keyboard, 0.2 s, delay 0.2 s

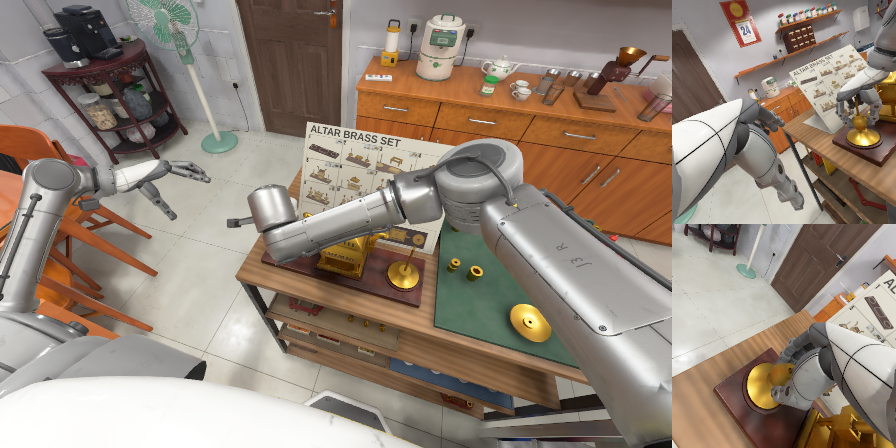R -138 571 436, 1 100 -3, -5 3 100, 29, tips 15 27 134, 26 72 136, 8 73 135, -11 46 60. L -371 474 473, 44 89 12, -55 38 -75, 104, tips 9 10 133, 25 -112 135, 6 -113 135, -11 -113 131. Base. Camera 652, 0 78 63, 100 0 0

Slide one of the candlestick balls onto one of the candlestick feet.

R> f2 w1 x15
